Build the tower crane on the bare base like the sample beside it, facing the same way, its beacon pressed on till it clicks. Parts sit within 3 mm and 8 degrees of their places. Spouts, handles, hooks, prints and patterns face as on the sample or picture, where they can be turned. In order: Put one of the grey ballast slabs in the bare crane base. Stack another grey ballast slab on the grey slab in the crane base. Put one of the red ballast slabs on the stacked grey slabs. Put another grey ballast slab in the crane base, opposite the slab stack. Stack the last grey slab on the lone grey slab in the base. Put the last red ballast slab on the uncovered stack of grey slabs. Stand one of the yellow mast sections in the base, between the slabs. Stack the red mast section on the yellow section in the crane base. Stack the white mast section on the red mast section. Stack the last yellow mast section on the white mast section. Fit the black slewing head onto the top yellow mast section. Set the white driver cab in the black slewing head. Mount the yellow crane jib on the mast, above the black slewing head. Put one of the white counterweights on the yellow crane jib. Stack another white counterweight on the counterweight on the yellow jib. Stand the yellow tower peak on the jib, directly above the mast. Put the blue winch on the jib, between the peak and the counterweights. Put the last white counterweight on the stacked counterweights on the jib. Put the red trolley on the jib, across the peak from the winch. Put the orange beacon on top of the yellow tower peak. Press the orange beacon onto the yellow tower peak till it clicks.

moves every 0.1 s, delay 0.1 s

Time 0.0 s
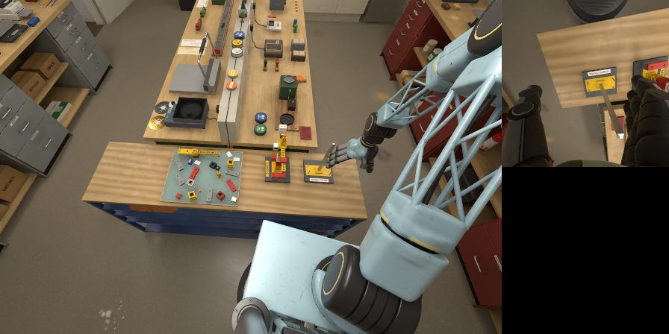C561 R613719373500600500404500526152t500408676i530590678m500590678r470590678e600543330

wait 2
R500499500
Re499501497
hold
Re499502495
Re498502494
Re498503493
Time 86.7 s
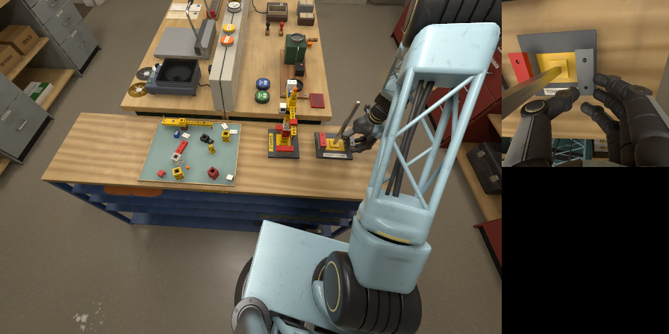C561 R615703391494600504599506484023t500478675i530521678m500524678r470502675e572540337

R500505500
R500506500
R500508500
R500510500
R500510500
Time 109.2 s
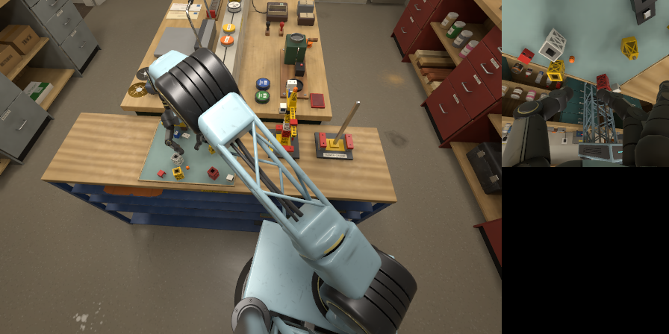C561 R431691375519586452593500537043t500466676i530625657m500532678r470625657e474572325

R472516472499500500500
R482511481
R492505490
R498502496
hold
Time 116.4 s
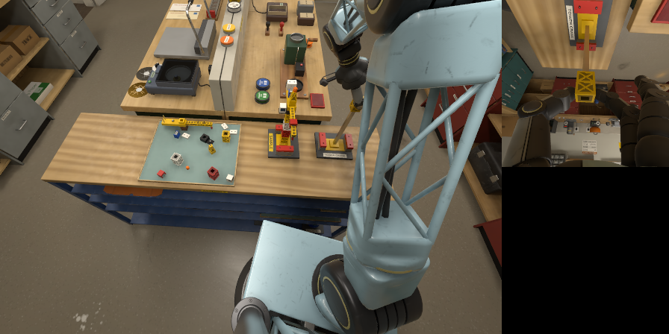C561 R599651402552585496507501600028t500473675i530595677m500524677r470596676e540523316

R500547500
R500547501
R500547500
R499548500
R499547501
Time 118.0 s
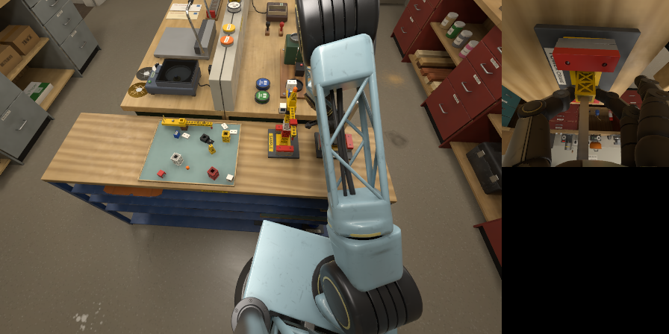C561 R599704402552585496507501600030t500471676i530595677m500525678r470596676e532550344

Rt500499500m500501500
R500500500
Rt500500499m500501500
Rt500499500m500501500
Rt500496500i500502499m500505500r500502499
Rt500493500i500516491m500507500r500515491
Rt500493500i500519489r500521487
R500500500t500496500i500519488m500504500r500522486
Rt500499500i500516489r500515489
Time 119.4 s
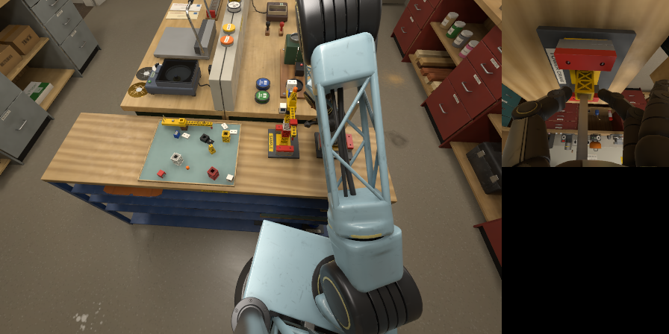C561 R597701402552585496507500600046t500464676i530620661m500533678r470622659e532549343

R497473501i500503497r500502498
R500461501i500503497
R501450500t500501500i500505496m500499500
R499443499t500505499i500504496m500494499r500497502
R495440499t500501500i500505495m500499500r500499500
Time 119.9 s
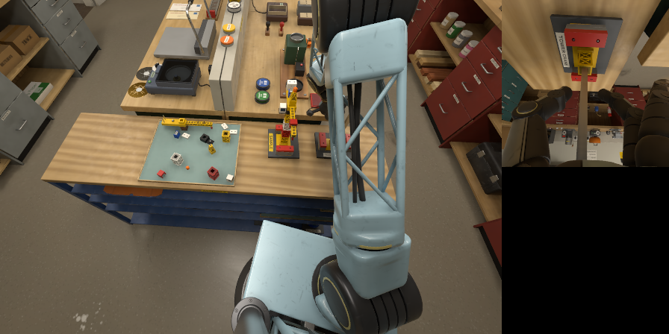C561 R596678402552585496507500600044t500465676i530621661m500532678r470624657e535533329

R491439498t500504499i500504497m500495499r500499501
R486441496t500500501m500502501r500502499
R480443493
R472447491
R464453489
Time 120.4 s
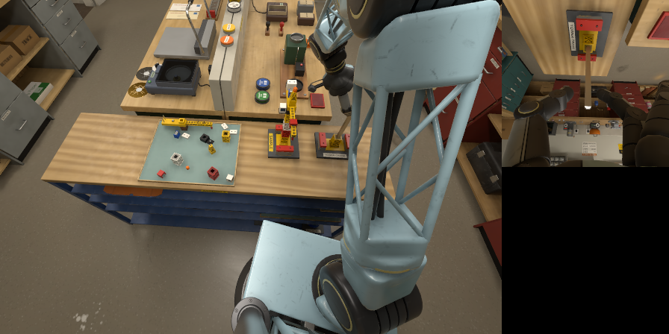C561 R588648400552585497506500600042t500466676i530624658m500531678r470625657e537521312

R456461487499501499500i500501499
R449469485499502499500
R444477484499503500500
R442485483499505500500
R441492483499506500500
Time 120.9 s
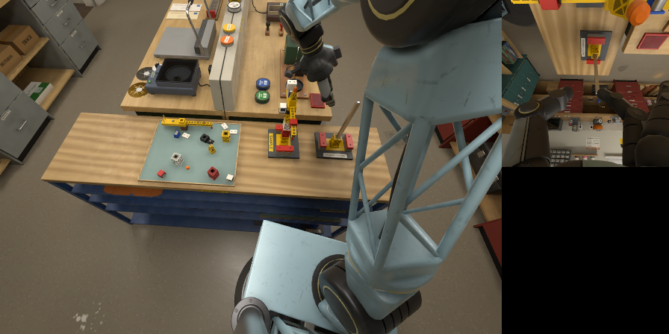C561 R559630391552585494511500599043t500466676i530625657m500532678r470625657e533512295

R440497483499507500500
R440501482499508500500
R440505482499508500500
R439509483499508500500
R440512483500508500500
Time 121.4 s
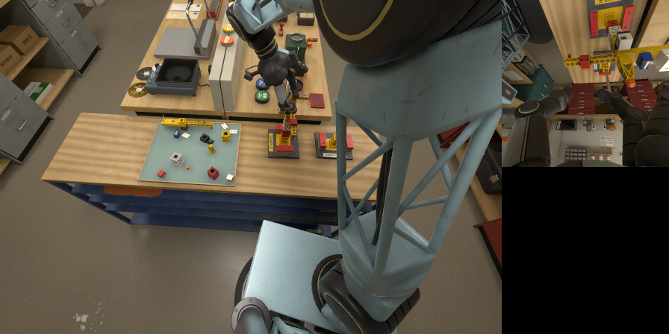C561 R527630381551585487524500597043t500466676i530625657m500532678r470625657e523514294

R442516483500507500500
R444519483499507500500
R445523484499508501500e470515508
R446526484500508501500
R448529485500507501500
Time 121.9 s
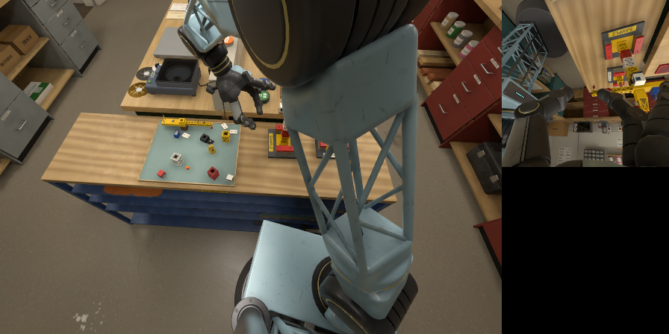C561 R499640372549585480536500593043t500466676i530625657m500532678r470625657e511520297

R451534486500507501500
R454539488500507501500
R457543488500507501500
R462546489500508501500
R466549491500508501500
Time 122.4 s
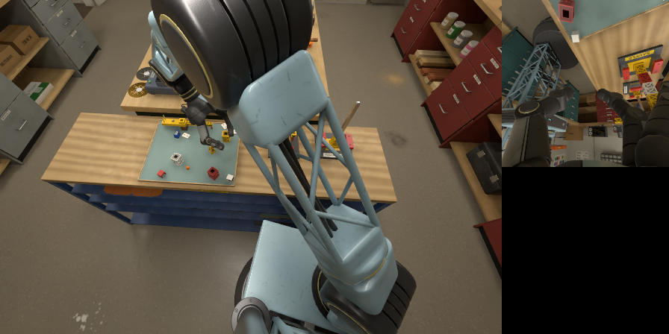C561 R471663364546585473550500587043t500466676i530625657m500532678r470625657e491536305

R470553493500506501500
R473555494501505501500
R478554495501504501500
R483550497501503501500
R489540498
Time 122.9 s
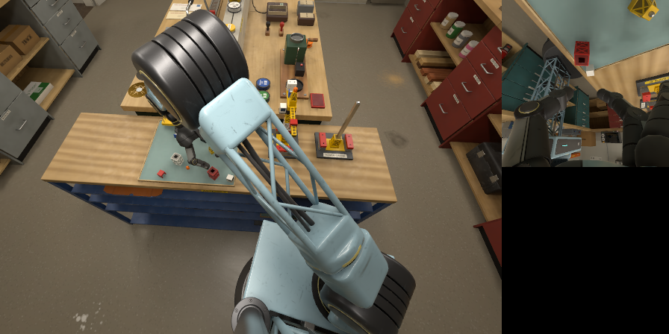C561 R457692361544584469558500582043t500466676i530625657m500532678r470625657e477554313

R494526499
R498514499
R500505500
hold
hold
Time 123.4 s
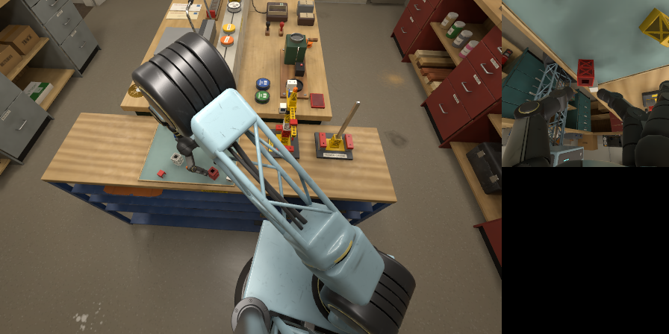C561 R455699361543585469558500581043t500466676i530625657m500532678r470625657e475559315

R502505499500500501500
R503512498499500501500
R502517499499500501500
R501518500
R500514500
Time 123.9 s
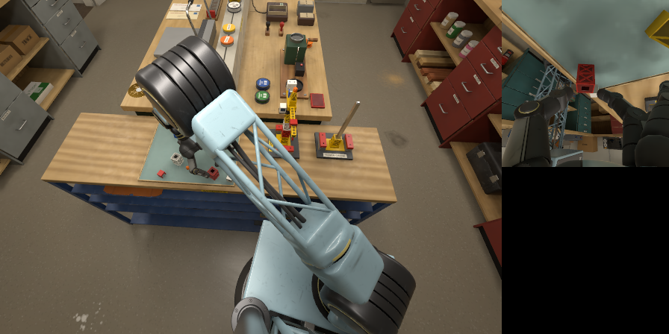C561 R456706360542585468558502581043t500466676i530625657m500532678r470625657e474563317

R500510500t500503500m500498500
R501506500t500506500m500495500
hold
R500500500t500506500m500495500
Rt500506500m500495500
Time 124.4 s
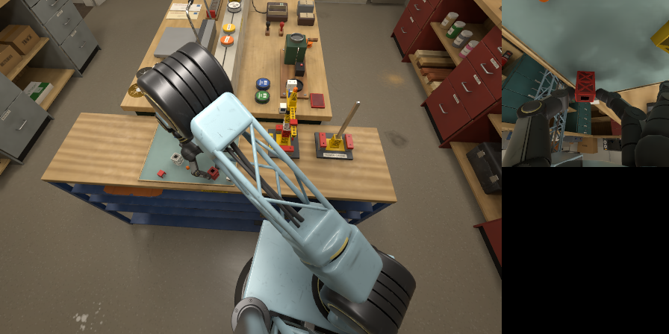C561 R456709360542585469558502581033t500471676i530625657m500527678r470625657e473565318

Rt500503500m500495500
Rt500505498i500498502m500492497r500499501
Rt500510496i500493506m500484494r500495504
R501499500t500515494m500477491r500491507
R501494500i500492506m500478492r500492507
R502489500t500515495i500492506m500478492r500492506
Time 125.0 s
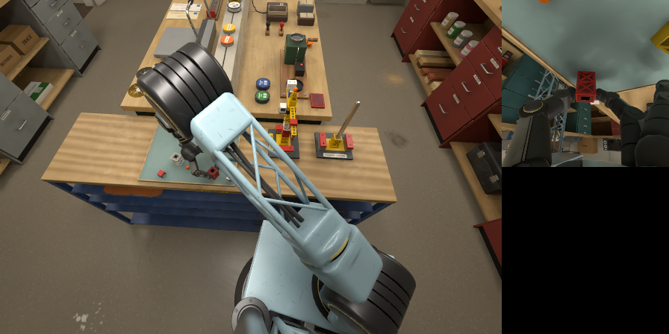C561 R456709360542585469558501581028t500474676i530619662m500525678r470618662e473564318

R509482501i500492506r500492506
R517476503i500492505r500492506
R527467506i500492505r500492505
R535460507i500492505r500494504
R539455508i500492505r500498501
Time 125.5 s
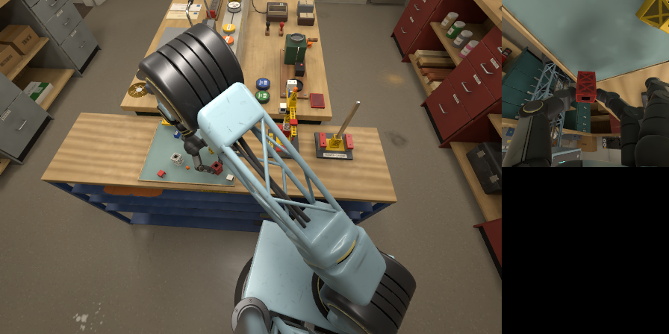C561 R465696362542585469558501581028t500474676i530607670m500525678r470607671e482551315

R541454507i500492505r500497502
R541455507
R541455507
R542455507
R543455506r500500499
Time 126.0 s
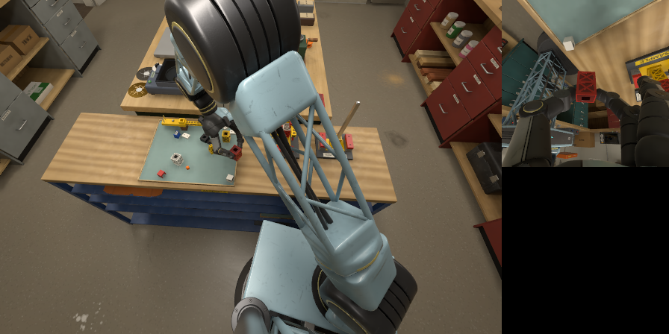C561 R487671366541586469558502581028t500474676i530598675m500525678r470603673e499533309

R543456505
R543456503i500500499r500500499
R544457502r500496502
R545459500r500493503
R548463500i500497501
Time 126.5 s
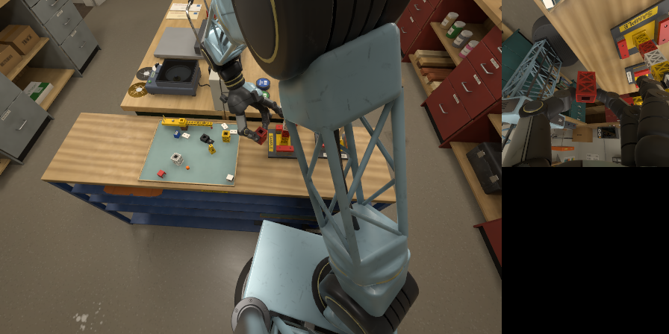C561 R511647368541586469558501581028t500474676i530598675m500525678r470601673e516519299

R551467499
R554475502500497499500m500477492r500498501
R557483507500494499500
R557490514499490499500e515495496
R557495520500487499500e512497500
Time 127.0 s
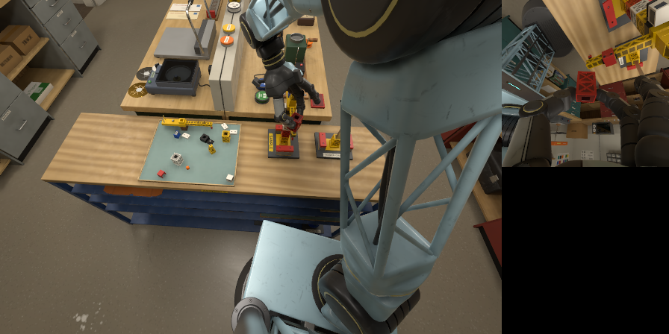C561 R541633370543586472553501585028t500474676i530595676m500525678r470595676e530512293

R555498524500485499500e512498502
R555498526500484499500
R553499528501484499500
R552500529501484499500
R553500530501485499500
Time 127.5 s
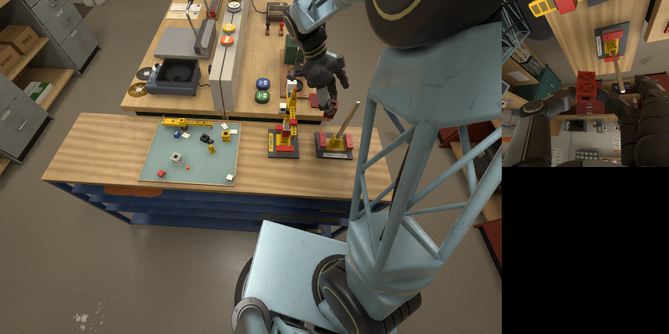C561 R571632384550585484527502596028t500474676i530595676m500525678r470595676e537512296

R552501531501486499500
R547502529501488499500
R540501525502492500500
R528502519502496500500
R517502512501498499500
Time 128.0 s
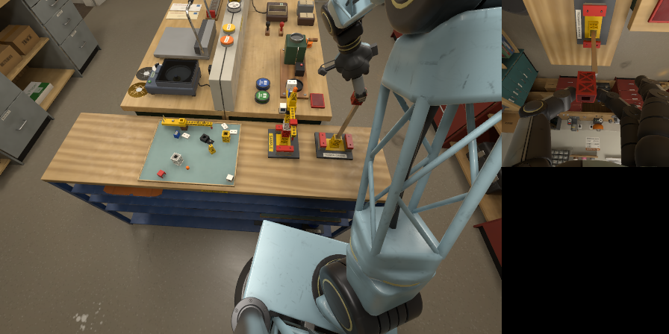C561 R595632397552585495508501600028t500474676i530595676m500525678r470595676e542514302

R507502506
hold
hold
hold
hold
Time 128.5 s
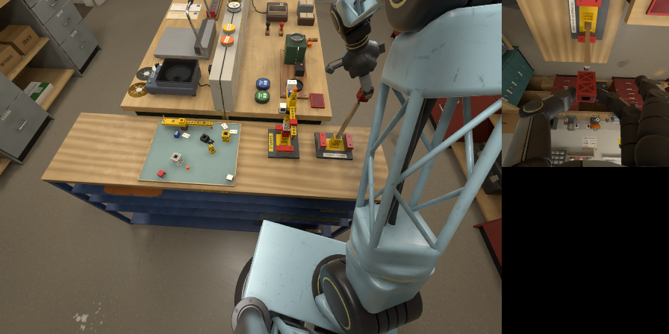C561 R600633401553585496507500600028t500474676i530595676m500525678r470595676e543516305

hold
hold
R499500500
hold
hold
hold
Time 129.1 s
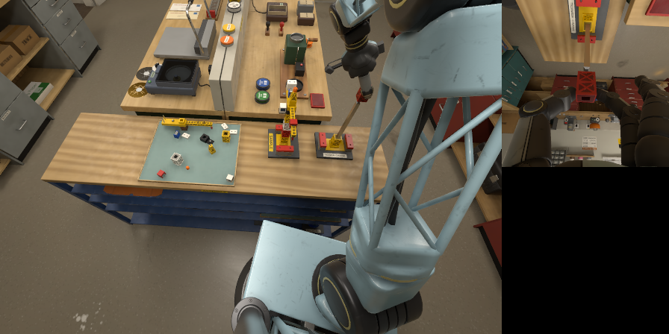C561 R599633401553585496507500600028t500474676i530595676m500525678r470595676e543516305

R499506500501499501500
R498512500501498501500
R499511499
R500507500
R500506500
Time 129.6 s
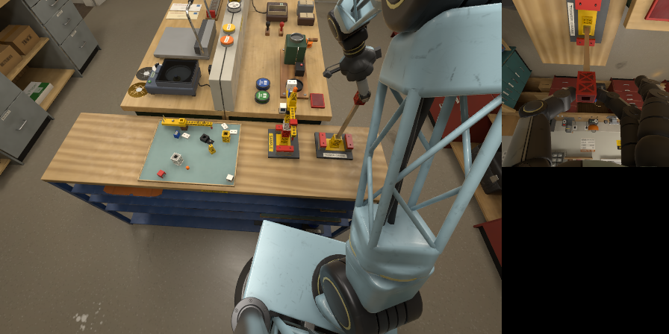C561 R599637401552585498505499600028t500474676i530595676m500525678r470595676e543516306

R500508500
R500514500
R500522500
R500533500
R499542500
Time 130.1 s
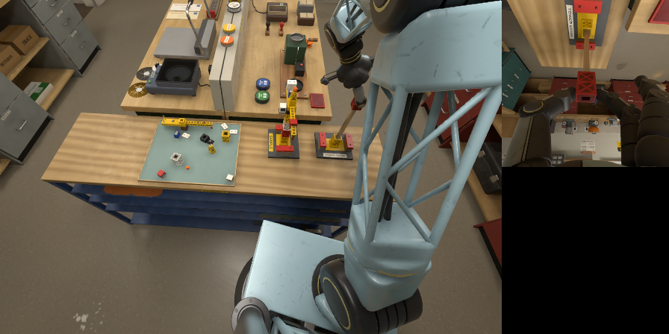C561 R599645401552585498505499600028t500474676i530595676m500525678r470595676e541518310

R499545500
R499546500
R499546500
R499546500
R499546500
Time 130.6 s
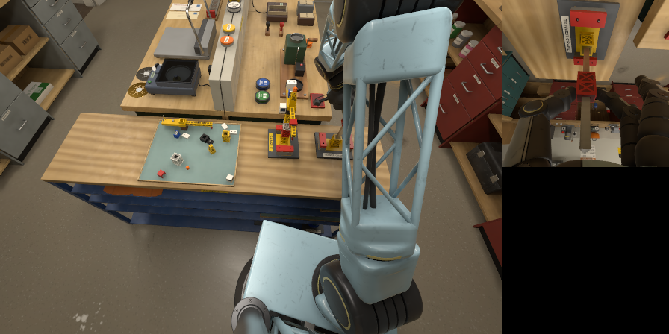C561 R599671401552585497505500600028t500474676i530595676m500525678r470595676e538528323

R499544500
R498536500
R498526500
R499515500
R499507500
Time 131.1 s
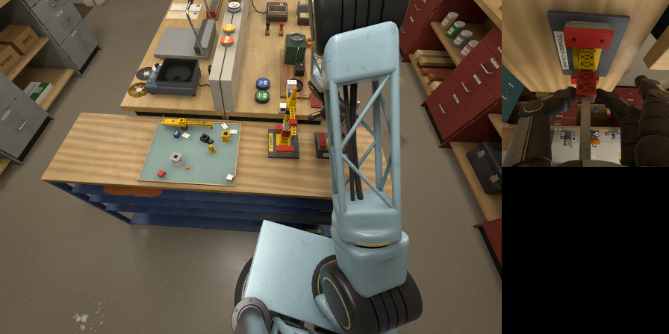C561 R599691401552585498505500600028t500474676i530595676m500525678r470595676e533541336

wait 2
Rt500510497m500482494
Rt500504499m500494498
Rt500499500m500501500
hold
Rt500499500
Rt500499500m500501500
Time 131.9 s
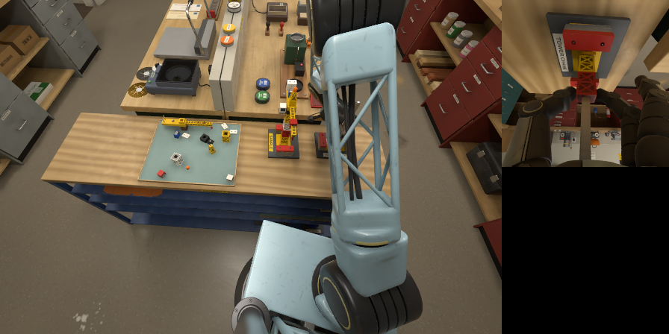C561 R599691401552585498505499600032t500473676i530595676m500527678r470595676e533541336

Rt500497500m500502500
R500500500t500492500i500510495m500507500r500510495
Rt500492500i500519489r500517491
Rt500494500i500520488m500504500r500517490
Ri500519487r500516489
Ri500513490r500514489
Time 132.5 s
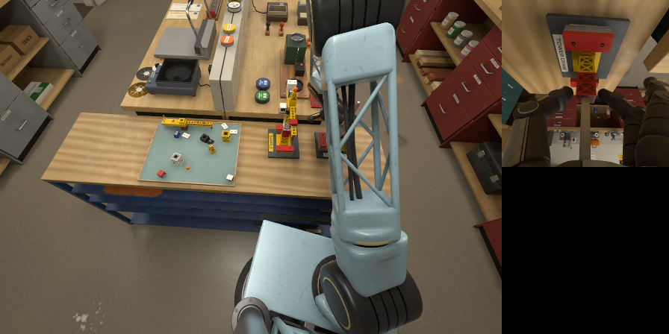C561 R598691401552585498505499600046t500464676i530613666m500534678r470611668e533541336

R499499500r500511491
R496493500i500505496r500507494
R492486500r500504497
R487472499
R484459497
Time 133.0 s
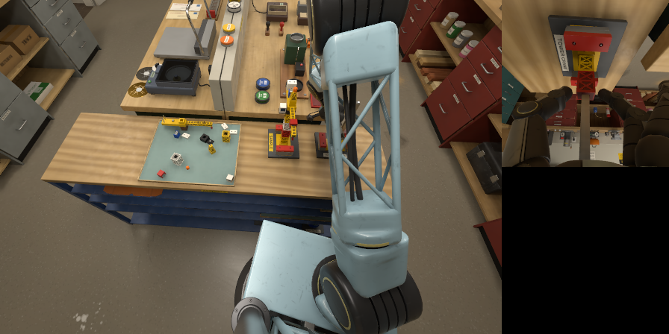C561 R597688401552585498505499600047t500464676i530624657m500534678r470624657e533539334

R485448492
R488442488t500502500m500498500
R490440485t500504499i500499501m500494499r500499501
R489441482t500502500i500501500m500499500r500501500
R484443481
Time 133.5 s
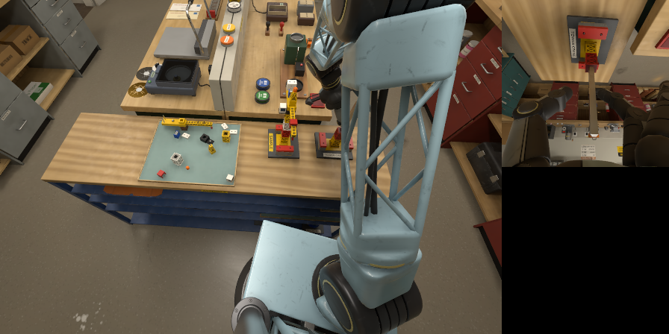C561 R588657395552585499505499600042t500466676i530624657m500531678r470624657e536519309

R477447481m500502500
R467455483r500499501
R458464486
R449474490
R442483493499501500500
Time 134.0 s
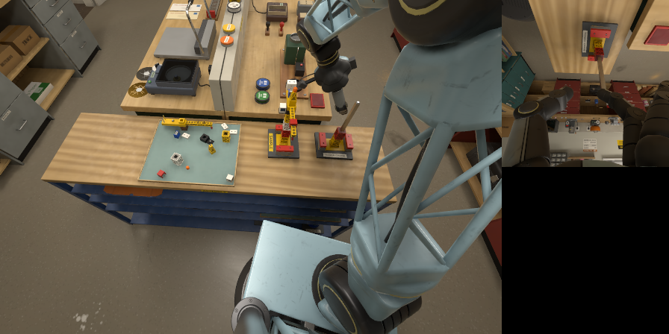C561 R571632386552585499504499600043t500466676i530624658m500532678r470624657e537509289

R438491495499502500500
R437497497499504500500
R436502498499505500500
R437505499499506500500
R437509499499507500500e468514515
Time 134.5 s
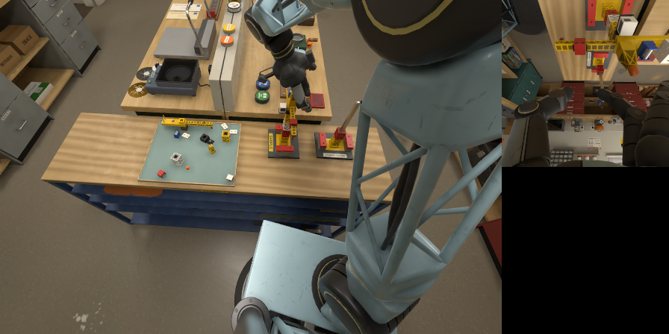C561 R541629384552585496509499600043t500466676i530624658m500532678r470624657e529511290

R438512500500507500500
R438515500500507500500
R440516499499507500500
R441519499499507501500
R441522499500507501500
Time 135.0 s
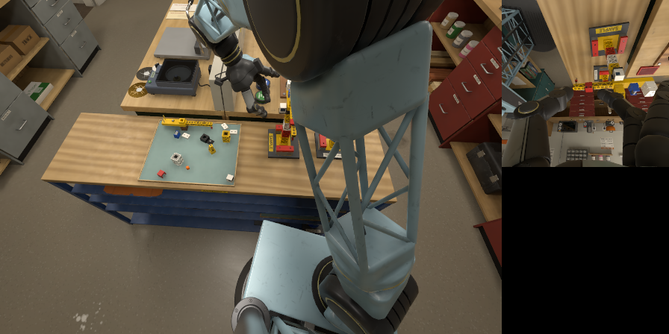C561 R503637383551585488524500597043t500466676i530624658m500532678r470624657e508523300

R443524499500506501500
R444526499500506501500
R445528499500507500500
R446531498500506500500
R446533497500505501500
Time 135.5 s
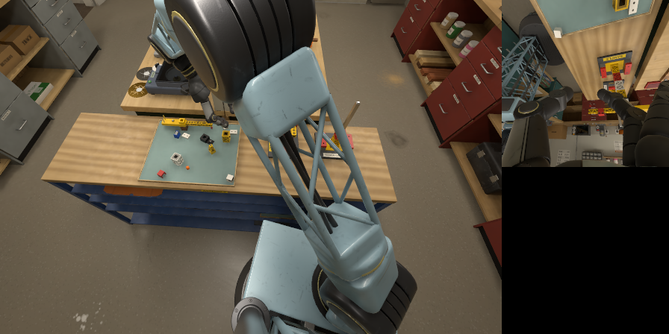C561 R475649383550585482535500594043t500466676i530624658m500532678r470624657e494536308

R448534497500503501500
R450535497500502501500
R450537497
R451539497
R452540497
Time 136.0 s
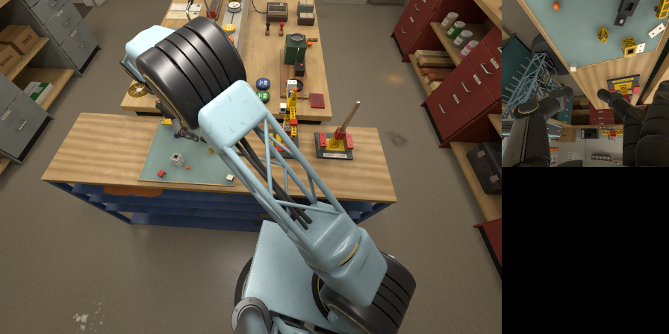C561 R443670381548585478540500592043t500466676i530624658m500532678r470624657e473561316

R453541496
R455541496
R459540496
R466536497
R477526498
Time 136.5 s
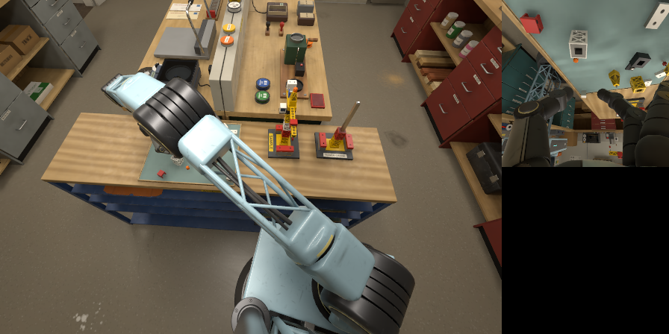C561 R419692378549585478540500592043t500466676i530624658m500532678r470624657e460589319

R486516499
R494506500
R499501501
hold
hold
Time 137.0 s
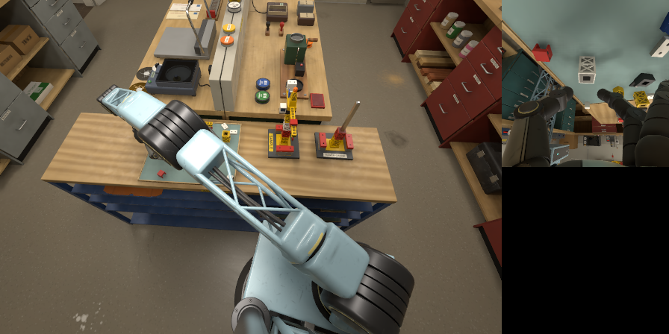C561 R413698378548585478540500592043t500466676i530624658m500532678r470624657e459595320

hold
hold
hold
R501499500
hold
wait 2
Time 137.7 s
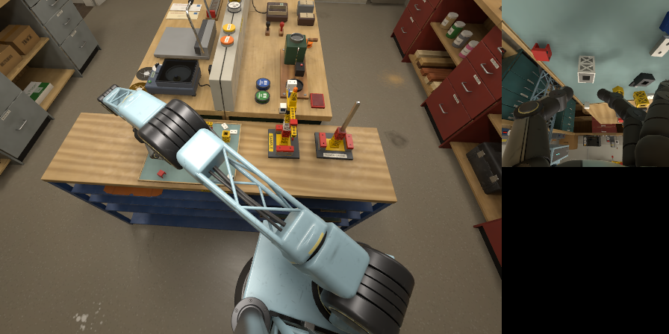C561 R414698378548585479540501592043t500466676i530624658m500532678r470624657e459595320

R500504500500499500500
R500510501
R500515500
R500518500
R500516500
R501514500
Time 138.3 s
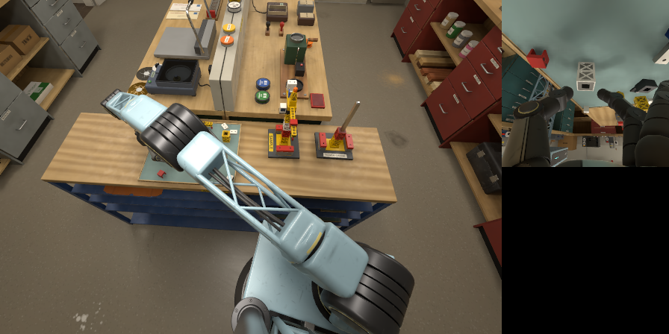C561 R413705378548585479539501592043t500466676i530624658m500532678r470624657e458600320

R501509500
R500505500t500502500m500499500
R500502500t500505500m500495500
R500502500t500505500
Rt500505500
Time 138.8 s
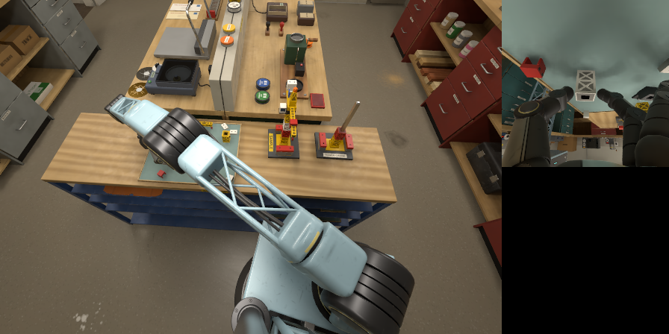C561 R413709378548585479539501592041t500467676i530624658m500531678r470624657e458602321

Rt500505500m500495500
Rt500505500
Rt500501500m500499500
Rt500505499i500499500m500493498r500499501
R501499500t500510496i500496504m500484494r500495504
R502494500t500514495i500492507m500478492r500491507
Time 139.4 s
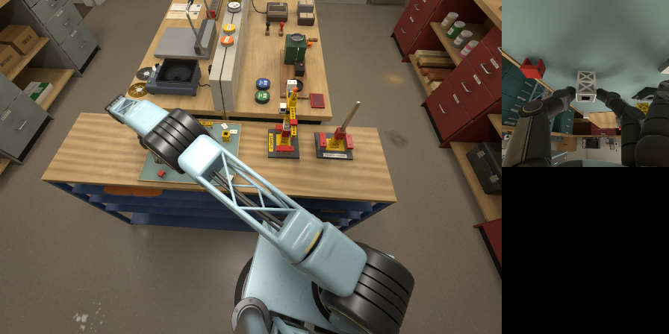C561 R413709378548585479539501592031t500473676i530622659m500526678r470624658e458602321

R504488500t500514495i500492507r500492507
R514481501t500514495i500491507m500478492r500492506
R527475503i500493505r500492506e508462496
R541468505i500495503r500492505e512451493
R549462506i500497502r500492505e518445493
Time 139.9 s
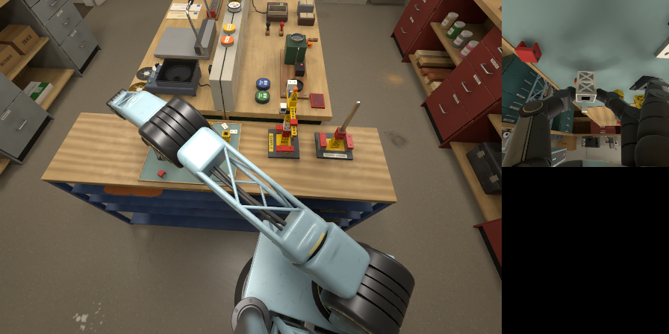C561 R420702379548585479539501592028t500474675i530611668m500525677r470613667e460591320

R554459507i500496502r500492505
R557458507i500495503r500492505
R559457507499500499500
R558457507i500495503
R558458507500499499500
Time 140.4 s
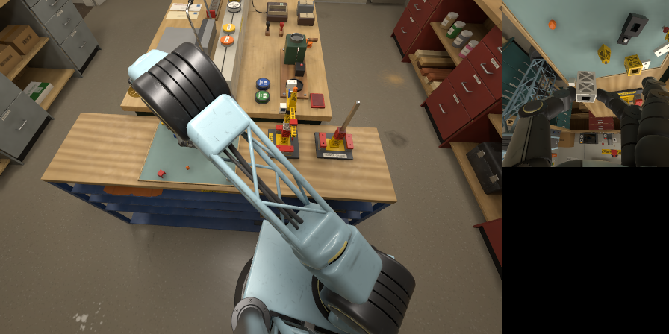C561 R452678383548585479539501592028t500474675i530604672m500525677r470601674e477556315

R558458507500498499500
R558458506500494499500
R558459506500489499500
R558459505500487499500
R558459506500487499500
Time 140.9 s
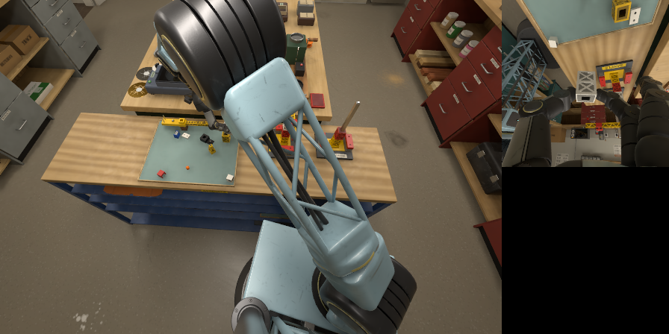C561 R480658386549585484531500595028t500474675i530601674m500525677r470600675e492538309

R559459506500486499500
R559459505500487499500
R559460504501491499500
R561462504500495499500
R562467504
